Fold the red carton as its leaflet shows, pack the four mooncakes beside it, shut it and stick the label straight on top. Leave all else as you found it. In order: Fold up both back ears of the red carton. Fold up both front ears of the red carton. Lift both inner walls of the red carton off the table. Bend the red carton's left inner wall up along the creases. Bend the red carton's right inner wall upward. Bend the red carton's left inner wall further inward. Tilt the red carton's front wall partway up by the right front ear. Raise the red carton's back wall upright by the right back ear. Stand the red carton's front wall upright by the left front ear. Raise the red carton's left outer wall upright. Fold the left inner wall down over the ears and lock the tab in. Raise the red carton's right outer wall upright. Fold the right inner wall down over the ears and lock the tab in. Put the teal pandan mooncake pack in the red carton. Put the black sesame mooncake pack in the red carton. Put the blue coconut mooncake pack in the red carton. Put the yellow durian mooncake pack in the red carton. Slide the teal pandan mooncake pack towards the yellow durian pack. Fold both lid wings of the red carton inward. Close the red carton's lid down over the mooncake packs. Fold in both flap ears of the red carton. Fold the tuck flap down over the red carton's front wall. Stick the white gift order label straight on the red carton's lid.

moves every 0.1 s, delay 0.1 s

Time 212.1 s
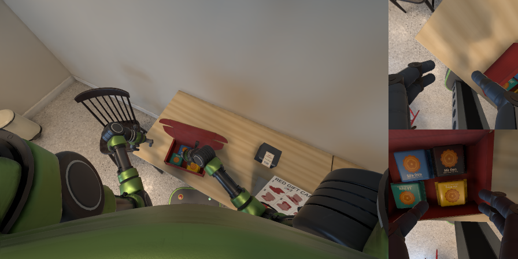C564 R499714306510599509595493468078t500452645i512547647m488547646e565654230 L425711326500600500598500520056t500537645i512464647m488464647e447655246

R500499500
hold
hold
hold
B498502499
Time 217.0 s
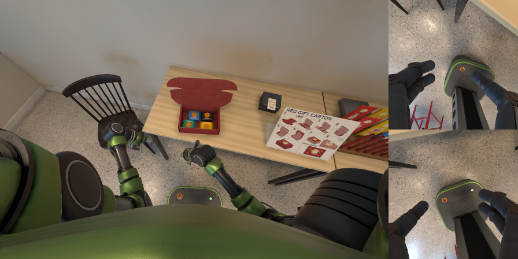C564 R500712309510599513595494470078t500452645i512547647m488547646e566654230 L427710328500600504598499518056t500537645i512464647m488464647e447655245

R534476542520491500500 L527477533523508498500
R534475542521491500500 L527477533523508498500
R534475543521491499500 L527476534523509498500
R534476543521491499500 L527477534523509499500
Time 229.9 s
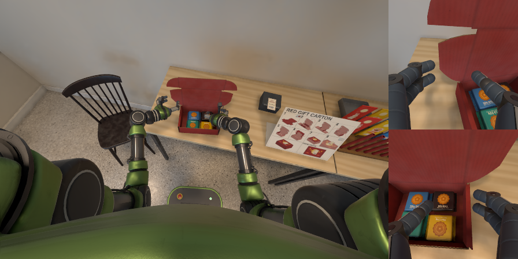C564 R531682368498563578600497505060t500461646i512538647m488537646e555655239 L467675381530538588595500468056t500537645i512464647m488464647e444655252

R544485518520490504500t500505500i500496500m500496500
R541485517519491505500t500499500i500499500m500501500
R529489512514494503500
R515493506m500501500
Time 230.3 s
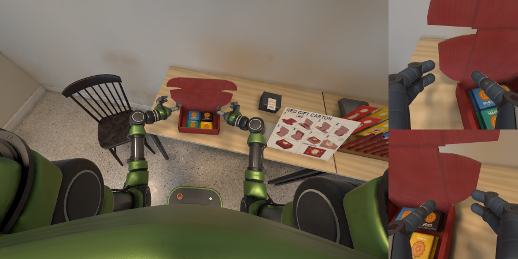C564 R546677374485543589599500517054t500464646i512535647m488535646e555655243 L467675381530538588595500468056t500537645i512464647m488464647e444655252

R504497501t500499500
hold
R499499498500500500500
hold
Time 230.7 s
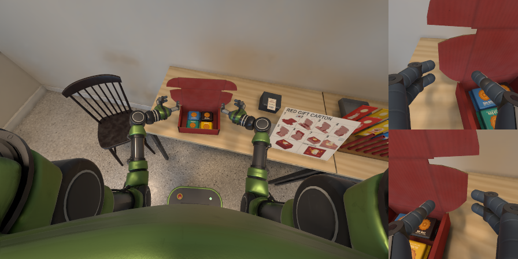C564 R549675376482537591598500519056t500463646i512535647m488536646e556655244 L467675381530538588595500468056t500537645i512464647m488464647e444655252

R500500501500499500500 L500500501
R502500509501496500500 L500500509501504500500
R503501518502493501500 L499500518502508499500
R504501524502490501500 L499500525503511499500
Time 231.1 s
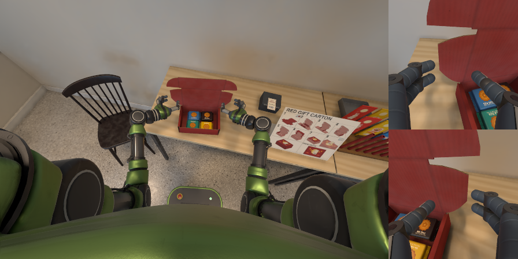C564 R550675378480537591598500522056t500463646i512535647m488536646e556655246 L467675383532537587594500466056t500537645i512464647m488464647e444655253

R504501527502489501500 L498501528503511499500
R504500527503488501500 L499501528503511499500
R503499525503489501500 L500500525502511499500
R495499517 L507498516
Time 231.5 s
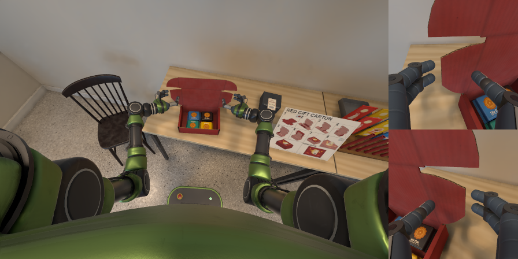C564 R551676386468534588594500534056t500463646i512535647m488536646e560654258 L467676392544533583589500454056t500537645i512464647m488464647e442654266

R487499508 L514498506501503499500
R480499499500503500500 L519499497500496500500
R480498496500508500500 L519499493500492500500
R483499494500515500500 L516499492500485500500
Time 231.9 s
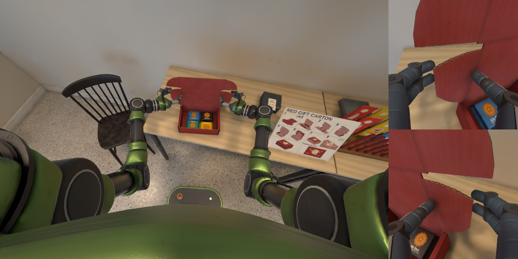C564 R546676389465532588593500537056t500463646i512535647m488536646e561652264 L471676394546533583587500451056t500537645i512464647m488464647e441652272

R488499494500520500500 L511499492500481500500
R492499493500523500500 L507499492500477500500
R494499493500523500500 L505499492501477500500
R494499493501524500500 L505499492501476500500m500503500
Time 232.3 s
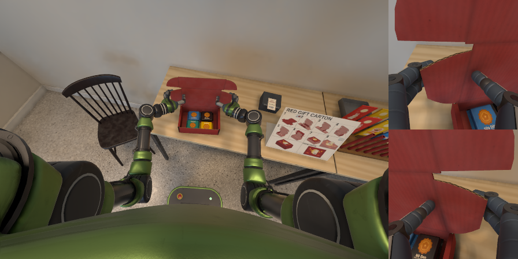C564 R543676388486533593599500515057t500463646i512536647m488538647e557654254 L475676393526533591596500472057t500537645i512464647m488461647e444654262

R494499493501524500500m500498500 L505499492501476500500m500504500
R493499493500524500500 L506499491500476500500t500497500i500502500m500503500
R493499493500524500500m500497500 L506500492500476499500t500494499i500505499m500505499
R493499494500523500500 L507500492500477499500t500493499
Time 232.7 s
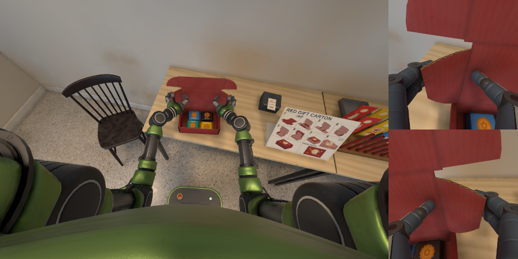C564 R542676386512533594599500487056t500463645i512536647m488537647e555655246 L476675391500533594600501499056t500536645i512464647m488462647e445655253

R493499495501522500500m500497500 L507500493500478499500i500504500m500505500
R494499496501517500500 L506498494501484500500t500498500i500503500
R496498498 L504498496501490500500t500506501i500496501m500501501
Rt500499500 L502498498501496500500
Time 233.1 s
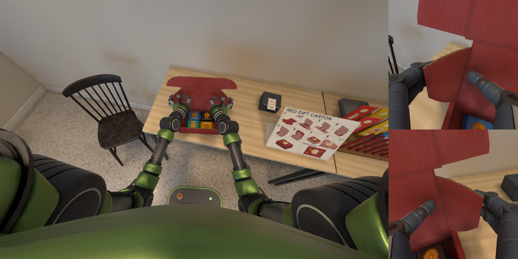C564 R540676385534533588593500464055t500464645i512536647m488536647e555655244 L477675389479533592597500522047t500531644i512468646m488464647e445655251

Lm500501500
R500499499
Rt500501500i500499500 Lt500499500i500501500m500501499
R499499497500499501500t500505500i500495500m500499500 L501499497500501500500t500495500i500505500
R497499494501498500500 L502499494500503500500
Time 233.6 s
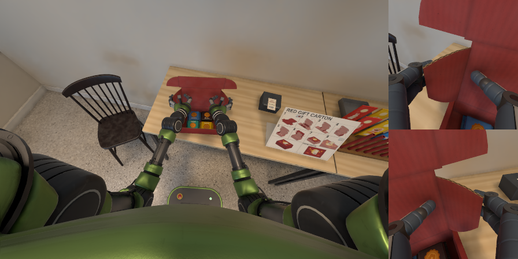C564 R540675384535532588593500463055t500464645i512536647m488536647e554655244 L477675388477532592597500524055t500536645i512464647m488462647e445655251

R496499491501496500500t500505500i500495500m500499500 L503499491501504500500t500495500i500505500m500501500
R494499490501495500500t500505500i500495500m500499500 L504499489501505500500t500495500i500500499m500501500
R494499489500495500500t500505500i500500499 L505499488501505500500t500495500i500499500
R494499489501495500500t500505500i500501500 L505499488501505500500t500495500i500499500
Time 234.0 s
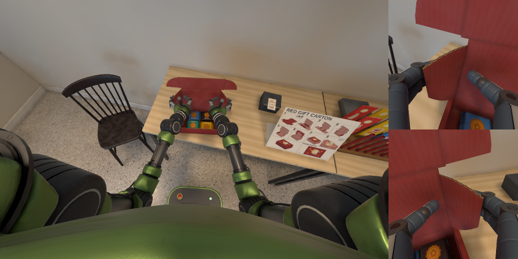C564 R538675382531532590595500468047t500470645i512531647m488537647e555655242 L479675386482532593598500519048t500530645i512467647m488462647e445655249

R494499490501495500500t500505500i500501500 L505499489501505500500t500495500m500501500
R494499491501495500500t500505500 L505499490501505500500t500495500m500501500
R494499492500495499500t500505500m500499500 L505498491500505500500t500495500
R493499492500495499500t500505500 L506498492500505500500t500495500m500501500
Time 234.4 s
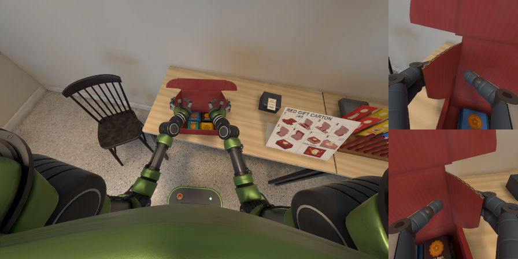C564 R536675379525531592596501473042t500476645i512533647m488537647e555655239 L480675383487531594599500513043t500524645i512466647m488461647e444655246

R492499494500495500500t500505500 L507499493500505500500t500495500
R492499496501495500500t500505500m500499499 L508499495500505501500t500496500m500501500
R491499497500495500500t500505500 L508500496500505501500t500496500m500501500
R491500498500496500500t500505500i500499499m500499499 L509500497500505500500t500496500i500501500m500501500
